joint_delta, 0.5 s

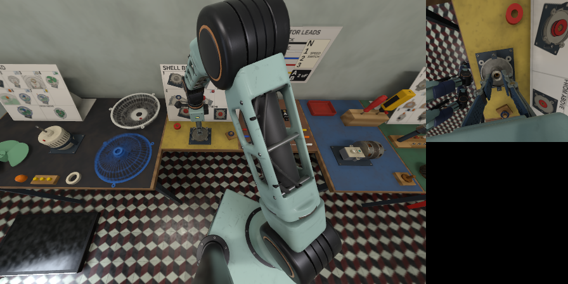R joints -55 41 -5 97 5 42 108, 353 406 65, 0 -1 -100, 86 51 0, 26. Torso joints 363. Camera -19 163 681, 46 21 -86, 41 -91 0

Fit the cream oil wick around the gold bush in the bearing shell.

R501510501501501488499515
